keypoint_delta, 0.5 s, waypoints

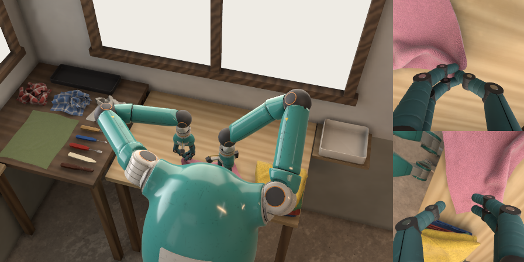R 85 1531 1114, -1 100 2, -25 -2 97, 45, tips 0 -32 146, 12 30 147, -12 30 147. L -86 1579 1249, -1 100 0, -99 -1 11, 0, tips 0 2 142, 12 -8 146, -12 -2 143. Base. Camera 2407, -2 75 66, 100 2 0

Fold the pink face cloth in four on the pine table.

R457511514489501501514497514t500501500i500499500m500499500 L498500529500500504499500497t500487492i500516492m500510495 B500500500
